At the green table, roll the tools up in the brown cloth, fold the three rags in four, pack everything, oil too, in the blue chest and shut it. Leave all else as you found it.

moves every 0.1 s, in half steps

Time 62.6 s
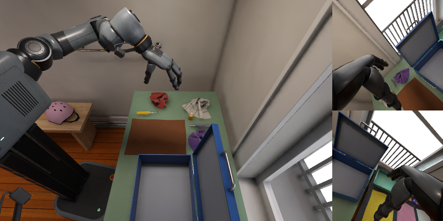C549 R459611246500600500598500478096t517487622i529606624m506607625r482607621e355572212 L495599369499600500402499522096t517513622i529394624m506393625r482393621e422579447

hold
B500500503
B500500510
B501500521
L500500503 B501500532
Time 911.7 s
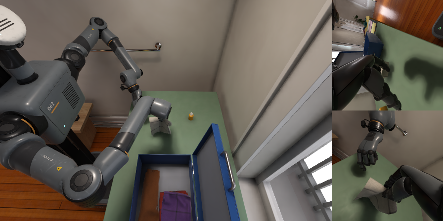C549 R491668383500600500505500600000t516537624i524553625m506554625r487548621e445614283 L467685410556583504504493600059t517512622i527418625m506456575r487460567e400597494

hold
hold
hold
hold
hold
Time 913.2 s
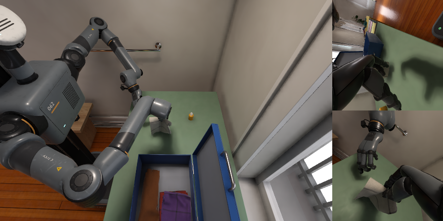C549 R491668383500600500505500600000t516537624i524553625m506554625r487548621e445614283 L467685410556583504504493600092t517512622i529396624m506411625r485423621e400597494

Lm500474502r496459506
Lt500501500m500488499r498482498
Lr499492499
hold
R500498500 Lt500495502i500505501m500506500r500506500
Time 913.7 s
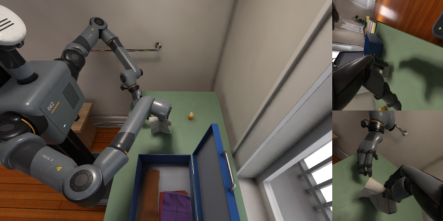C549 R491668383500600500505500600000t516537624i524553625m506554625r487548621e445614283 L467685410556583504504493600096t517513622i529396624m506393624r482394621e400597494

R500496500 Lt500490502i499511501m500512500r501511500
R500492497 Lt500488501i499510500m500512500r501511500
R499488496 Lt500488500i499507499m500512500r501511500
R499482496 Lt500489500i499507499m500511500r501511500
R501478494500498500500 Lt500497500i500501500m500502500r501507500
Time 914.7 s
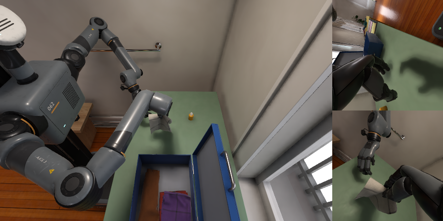C549 R491656379500600500504500600000t516537624i524553625m506554625r487548621e444610280 L467685410556583504504493600061t517491624i527414625m506414624r484415621e400597494

R504464476e493480485 L501498502500498500500
R504466473e493480485 L504496505500498503500
R503468472e492486484 L508494506500496503500
R503470469e489486483 L512494511499494506500e500496500
R505472465 L516492513499492506500
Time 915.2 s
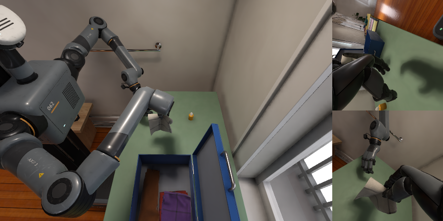C549 R492648371500600500504500600000t516537624i524553625m506554625r487548621e442605276 L469683412553585505500494600060t516491624i527415625m506415624r484415621e400597494

R505472462 L520490515499490508500
R505474459 L524488516499490508500
R505474456 L527488517498488510500
R507478455 L531486518496488511500
R509482454 L532486517496488511500
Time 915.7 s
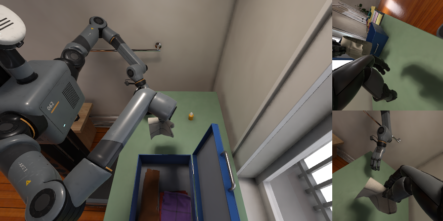C549 R493641360500600500504500600000t516537624i524553625m506554625r487548621e438603270 L475680417544589509490495599060t516491624i527415625m506415624r484415621e401596494

R509486454 L534486516498486510500
R509490454 L533488512498486510500
R510496455 L535488507496488511500
R510498455e483494483 L536488506496488511500
R510500455500500500500e483496483 L537488503496488511500
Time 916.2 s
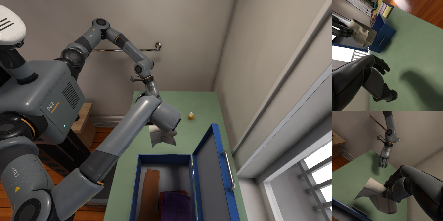C549 R496639348500600500504500600000t516537624i524553625m506554625r487548621e434602265 L484677419534593511479496598060t516491624i527415625m506415624r484415621e405598493

R511498454e486496486 L538488502496488511500
R514500454503500500500 L541488500495488509500
R514500454 L543488498495488509500
R513500453 L544486500493486511500
R513500453 L546486499493486511500
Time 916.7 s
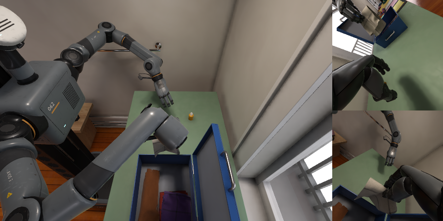C549 R499639335500600501504499600000t516537624i524553625m506554625r487548621e430602262 L496674419523597509468499595060t516491624i527415625m506415624r484415621e413602491

R513500456503500500500 L546488499495488509500
R514500454 L546490499495490509500
R511502454503500500500 L546492499495490509500
R511504454503500500500 L547492500494488508500e535506479
R511510454503500500500e491500492 L547494500495488507500
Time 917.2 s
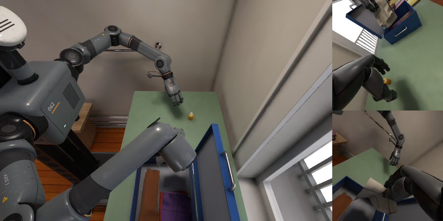C549 R503640323500600504504496600000t516537624i524553625m506554625r487548621e427604259 L508672419513599506458500591060t516491624i527415625m506415624r484415621e422605486

R511514454504500499500 L546496499496490508500
R510518455504500499500 L543498495496492508500
R510522458506500501500 L543502493495492507500
R506520461507500499500 L545500491497492505500
R505522465507500499500 L544500490497492505500
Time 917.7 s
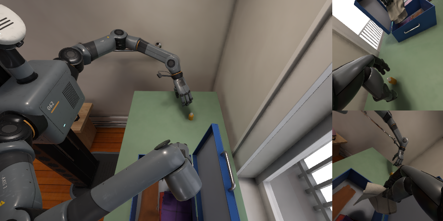C549 R505645312501600510503490599000t516537624i524553625m506554625r487548621e425606257 L520672417505600503451500587060t516491624i527415625m506415624r484415621e431608479

R503522469506500501500 L542500488497492505500
R501520473506500501500 L537502488497492505500
R501520479506500501500 L532502489497494503500
R502516483504500499500 L526504491497496503500
R500514487504500499500 L520502493498496501500
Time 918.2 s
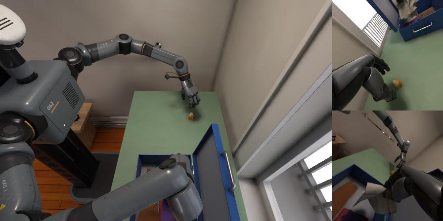C549 R506650306501599515503485599000t516537624i524553625m506554625r487548621e423609256 L528673414501600500447500584060t516491624i527415625m506415624r484415621e439611472

R500510490 L516502494
R499508493503500500500 L511502494500498500500
L506500498
R499502498
hold
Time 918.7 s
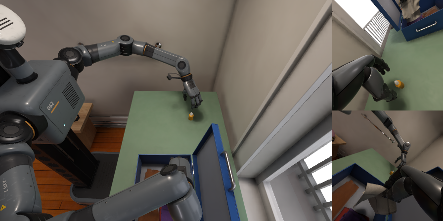C549 R506652305501599517503483599000t516537624i524553625m506554625r487548621e423610255 L530673413500600500445500584060t516491624i527415625m506415624r484415621e441612470

hold
hold
hold
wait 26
R500502500
R500506500503500500500
